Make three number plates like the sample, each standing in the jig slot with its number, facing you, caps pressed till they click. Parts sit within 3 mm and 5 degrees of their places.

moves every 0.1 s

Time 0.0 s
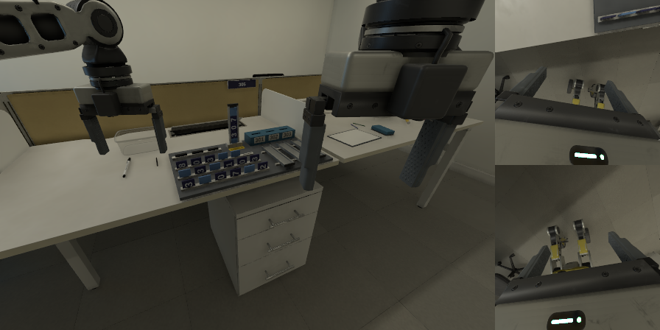C530 R533534296500600500600500506110e600491273 L441547343500600500600500506110e407504280 E497530

hold
L498500494
L494500485
L489499473
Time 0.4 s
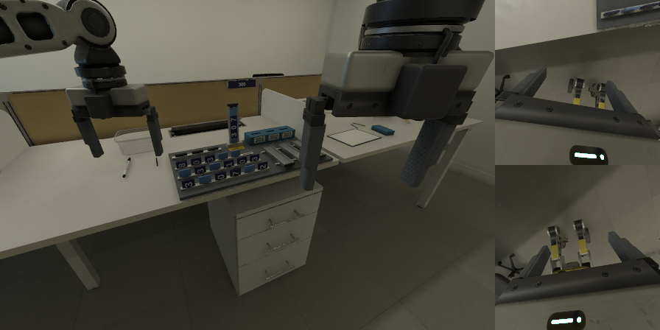C530 R533534296500600500600500506110e600491273 L440547338500600500600500506110e404504278 E497530

L485500462
L482500454
L480500450e466504462
L480500449
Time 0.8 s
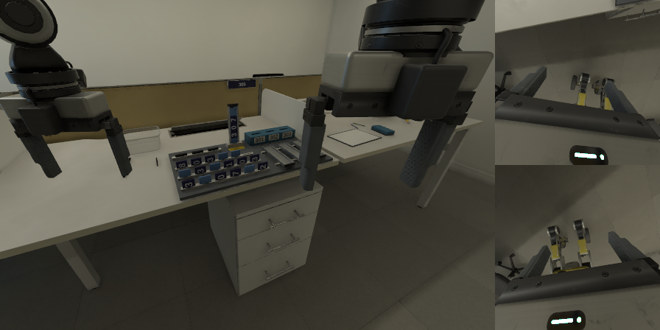C530 R533534296500600500600500506110e600491273 L432547319500600501600500506110e391505264 E497530

L480500449
L480500449
L480500449
L480500450
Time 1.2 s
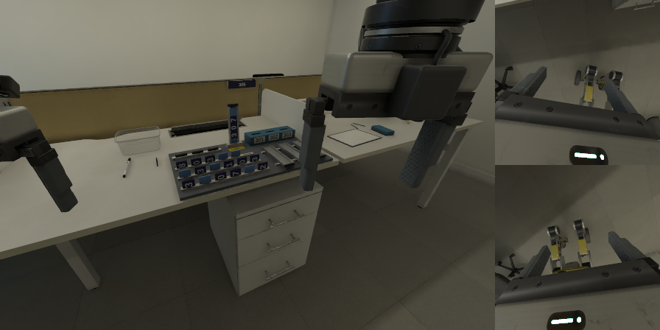C530 R533534296500600500600500506110e600491273 L424547297500600501600500506110e379513248 E497530

L481499453
L485500461
L489500472
L493500484
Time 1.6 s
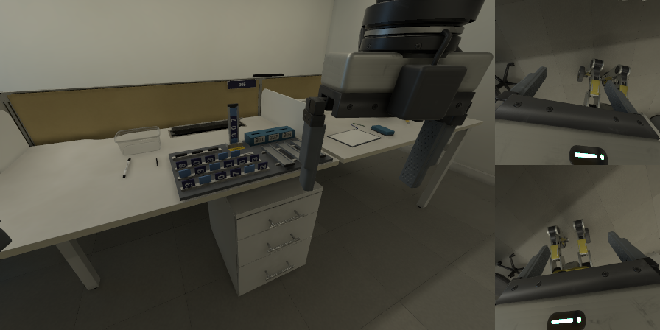C530 R533534296500600500600500506110e600491273 L418547282500600501600500506110e374522235 E497530

hold
hold
L500500500
hold
R497501499499501501500
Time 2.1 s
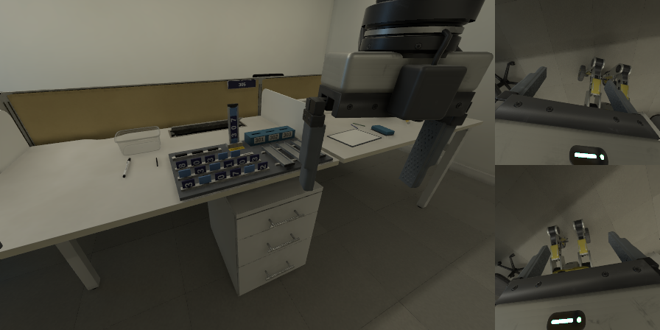C530 R533534296500600500600500506110e600491273 L418547281500600500600500506110e373523234 E497530

R493501497498502504500
R489502494496504506500
R485502491495506508500
R480502489493508511500e502502500
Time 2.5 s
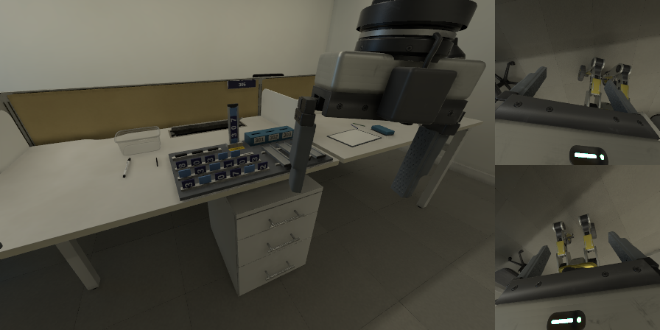C530 R529534294494600496600506502110e600492274 L418547281500600500600500506110e373523234 E497530

R476501487491510513500e502502499
R473499485488512514500e502504501
R469496484486514516500e503505502
R467492483483517517500e504506502
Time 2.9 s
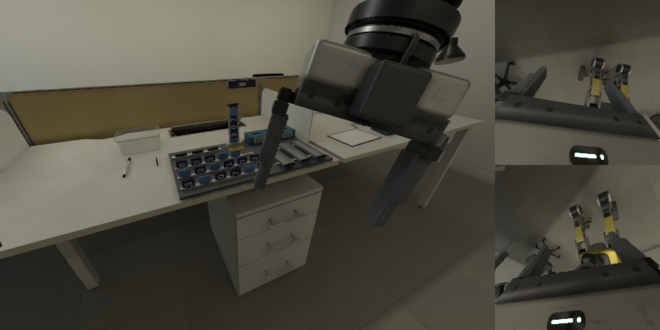C530 R518534288473595484596524484110e601493274 L418547281500600500600500506110e373523234 E497530

R465488482480520518500e504506502
R463483484476522518500e504507503
R462477487472524518500e504507503
R463472491468526518500e504508503 L500500500
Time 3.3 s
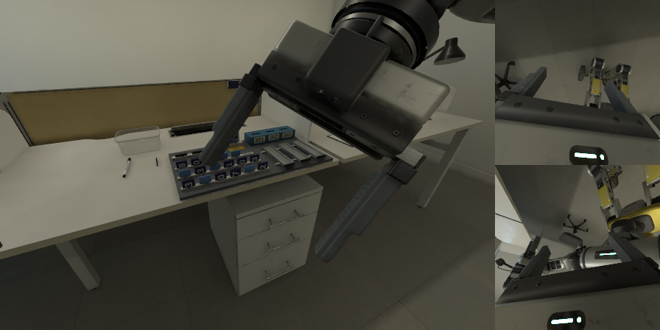C530 R501527281440573468574534442110e602496276 L418547282500600500600500506110e373523234 E497530

R465467497465527518500e505509503
R468464504461529517500e505509503
R472463513457530516500e505510503
R477463523453530515500e505510503
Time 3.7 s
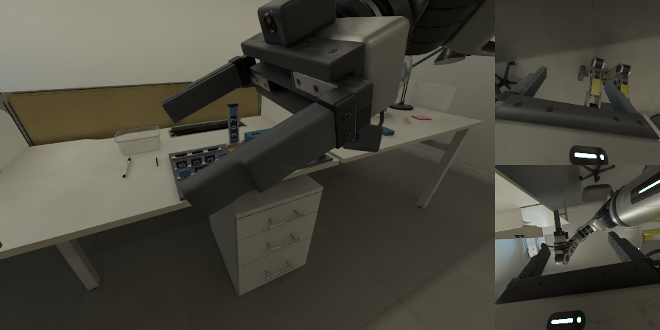C530 R487512282412536468535502406110e604499277 L418547282500600500600500506110e373523234 E497530

R483467533450530514500
R490474543447531513500
R497483550445531513500
R505492557444531513500
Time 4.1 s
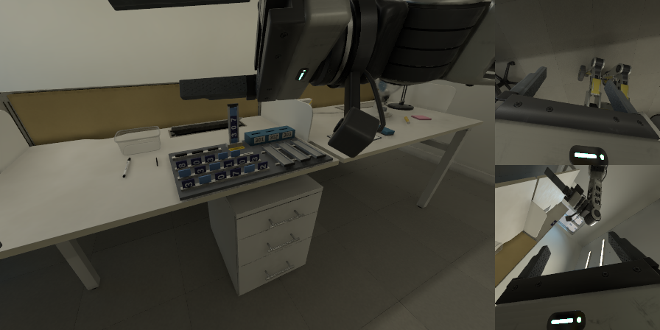C530 R482501299400503498499435424110e606503278 L418547282500600500600500506110e373523234 E497530

R515499565444533514500
R527504572446534515500
R538511573448535516500
R547520568449536517500
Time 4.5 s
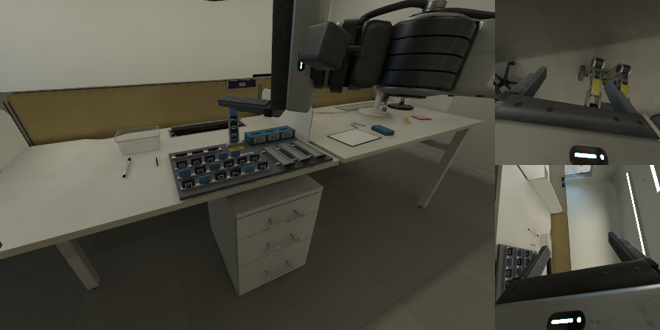C530 R490502324408499540496401488110e609507278 L418547282500600500600500506110e373523234 E497530

R553531558450536517500e508514499
R556541547452536516500e508515499
R556549533453535515500e507512498
R555552519455534514500e507510497
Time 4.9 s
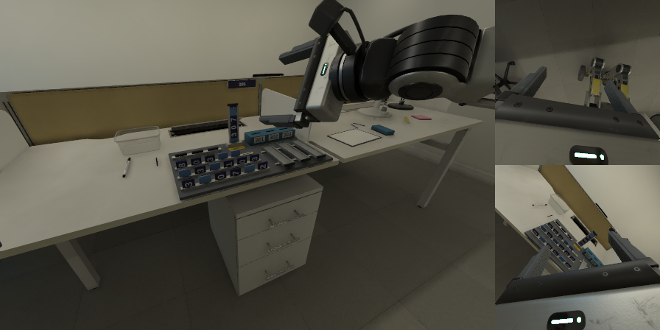C530 R515519349441529575536426557110e612513277 L418547281500600500600500506110e373523234 E497530

R553553506457534513500e506509497
R550554494459532510500e506508496
R545550483461531508500e505508497
R541545475463529506500e505508497
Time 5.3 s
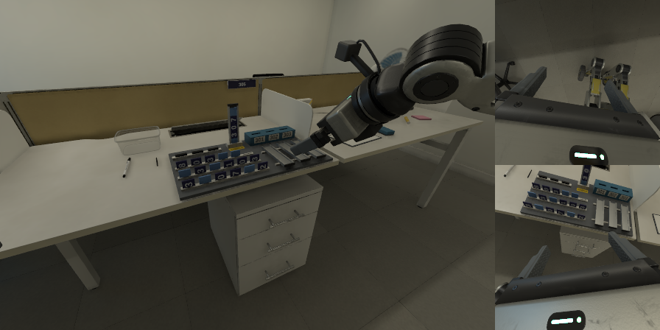C530 R536542347469568567574473562110e615517275 L418547282500600500600500506110e373523234 E497530

R537539470466527504500e504507497
R536534468469524501500e505507496
R537529469472521499500e505510496
R540527473474519497500e507511494
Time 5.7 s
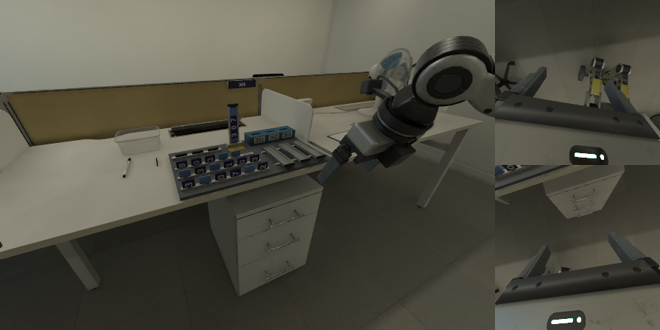C530 R550555336484590541592498540110e618521273 L418547282500600500600500506110e373523234 E497530

R541525476477516496500e507512493
R540522478480513495500e508511491
R536519479483511496500e507513492
R531515481485509496500
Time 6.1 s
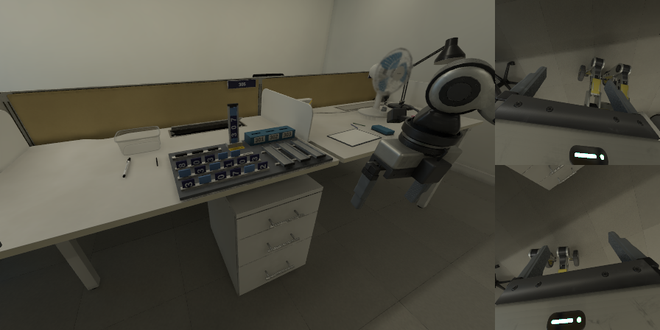C530 R569566325497599510599502516110e621526269 L418547282500600500600500506110e373523234 E497530

R525511483487507497500
R519508487490505498500
R513506490493504498500
R508503494496503499500
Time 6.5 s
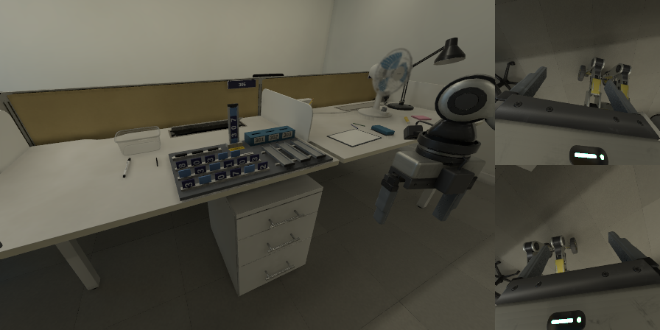C530 R578570319500600494600500507110e623528267 L418547282500600500600500506110e373523234 E497530

hold
R501500500
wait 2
R500499500 L500499500
R500494500e500496501 L500494500e500491498
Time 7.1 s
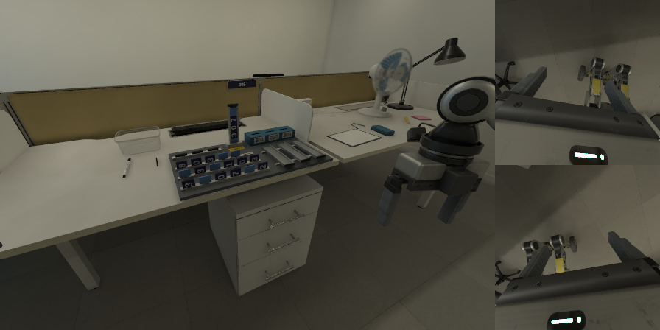C530 R579570318500600493600500506110e623528266 L418547281500600500600500506110e373523234 E497530

R500485500e500487501 L500485500e500483498
R500478500e500479500 L500478500e500477499
R500474500e500476500 L500474500e501476501
R500473500e499477501 L500473500e501476501
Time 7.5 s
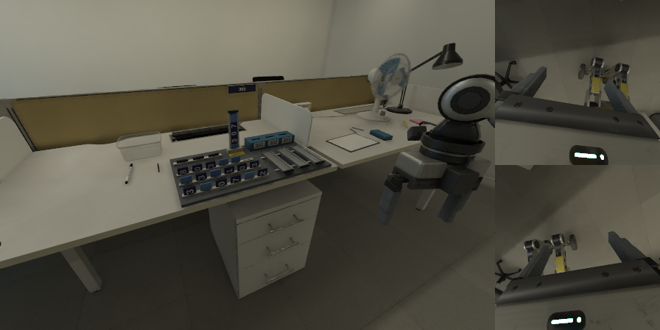C530 R579569318500600493600500506110e623529266 L418546282500600500600500506110e373522234 E497530

R500478500e499480501 L500478500e500479501
R500479500e500479501 L500480500e500480500
R500480500e500479500 L500480500e500480500
R500481500e500480500 L500480500e500480500
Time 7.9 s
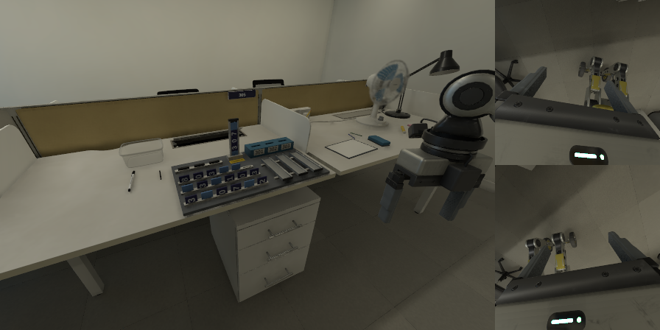C530 R579568318500600493600500506110e623527267 L418545282500600500600500506110e374520234 E497530

R500485500e500481500 L500485500e499482499
Re501488499 L500493500e499489498
hold
hold
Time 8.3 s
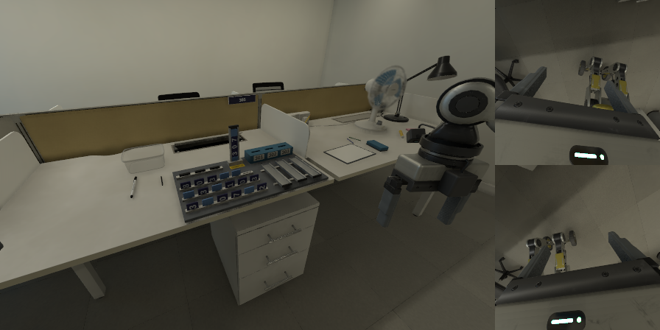C530 R579571318500600493600500506110e623529266 L418547282500600500600500506110e373523234 E497530

hold
hold
hold
B500500492
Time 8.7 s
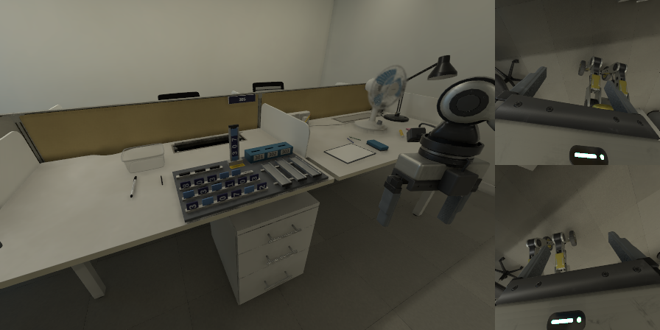C530 R579571318500600493600500506110e623529266 L418547282500600500600500506110e373522234 E497530

B500500478
L501500500 B500500462
R501500499 B500500448
L501500501 B500500437
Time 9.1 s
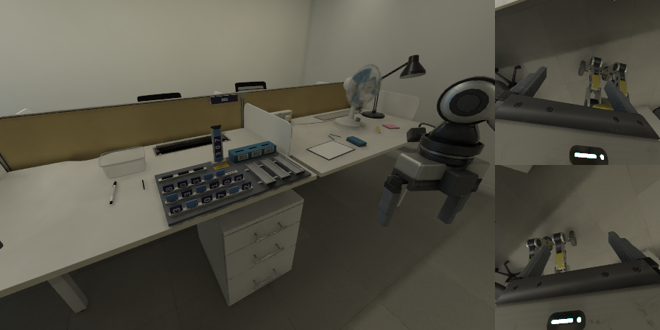C530 R579570318500600493600500506110e623529266 L418547282500600500600500506110e373522234 E497530

B500500431
R501500500 B500500429
B500500432
B500500440
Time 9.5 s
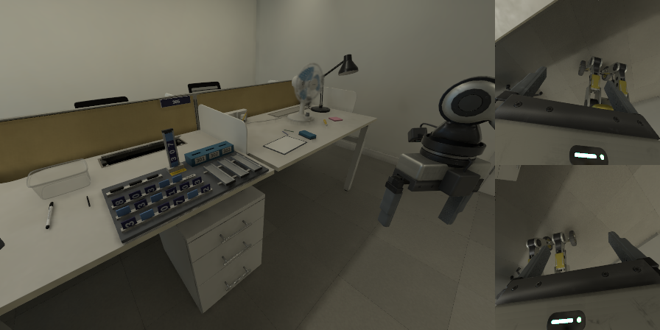C530 R579570318500600493600500506110e623529266 L418547282500600500600500506110e373522234 E497530

B500500451
R499500500 B500500465
L499500499 B500500482
R498499501 B504500495
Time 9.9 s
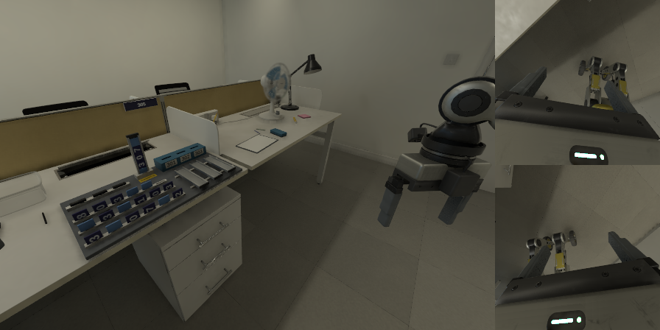C530 R579571318500600493600500506110e623529266 L418547282500600500600500506110e373522234 E497530

L499500499 B513500501
B527500501
B540500500
B551500500
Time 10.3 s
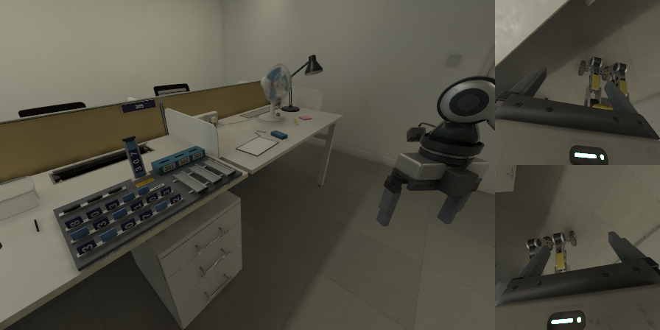C530 R579570318500600493600500506110e623529269 L418547281500600500600500506110e373522237 E497530

R500501501 B558500500
B562500500
B563500499
B561500499
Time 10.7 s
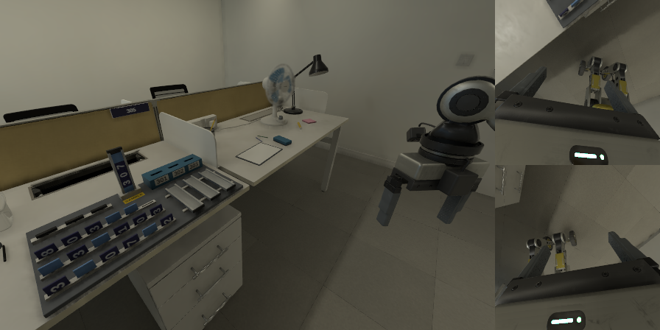C530 R579570318500600493600500506110e623529266 L418547281500600500600500506110e373522234 E497530

B556500500
B548500500
B538500500
B525500500
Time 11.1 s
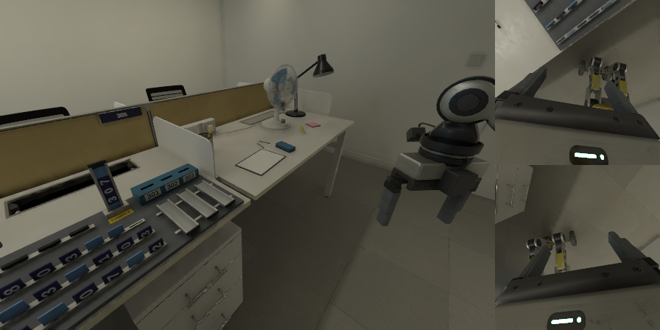C530 R579570318500600493600500506110e623529268 L418547281500600500600500506110e373522235 E497530

B511500500
B503500504
B503500514
B508500526
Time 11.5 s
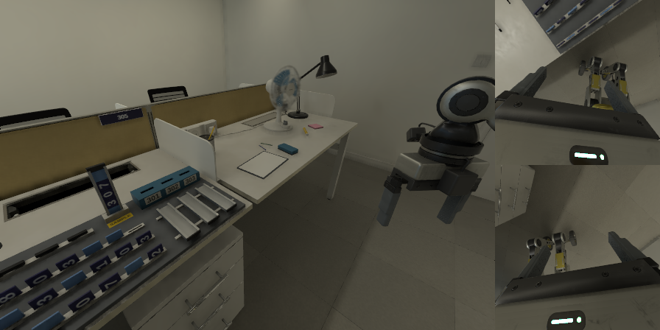C530 R579570318500600493600500506110e623529267 L418547281500600500600500506110e373522234 E497530

B513500537
R499500501 L499500500 B516501546
B519501556
R499500501500499500500 B521501564
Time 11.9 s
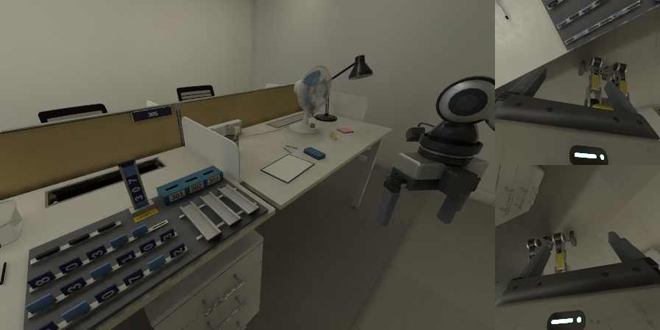C530 R578570318500600493600500506110e623529267 L418547281500600500600500506110e373522234 E497530

B524501570
L500500500 B525502575
R499500500 B526502578
B526502580
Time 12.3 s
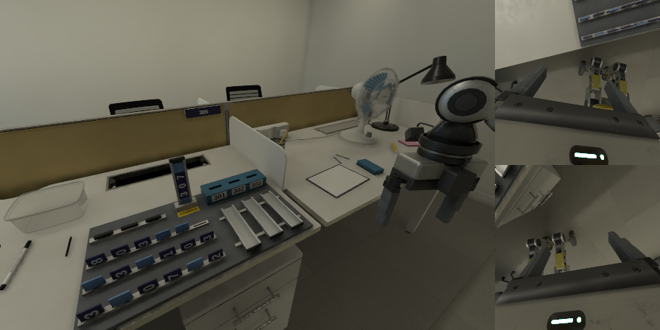C530 R578570318500600493600500507110e623529267 L418547281500600500600500506110e373523233 E497530

B526502579
B525502577
B524502573
B523501568
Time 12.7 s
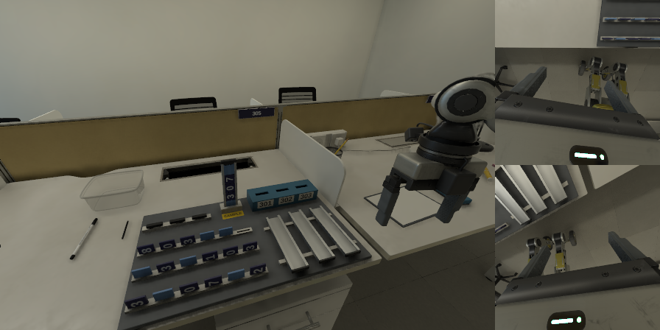C530 R578570318500600493600500507110e623529267 L418547281500600500600500506110e373523233 E497530

B520501561
B517501553
R501499499 B514501543
B511500533
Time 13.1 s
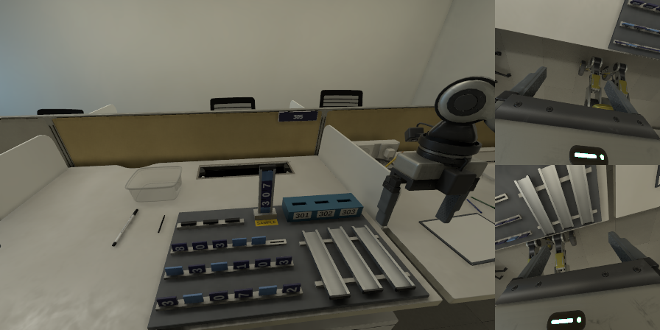C530 R578570318500600493600500507110e622529269 L418547281500600500600500506110e373523232 E497530

L501500500 B507500521
L501500500 B503500510
R501500499500501500500
hold
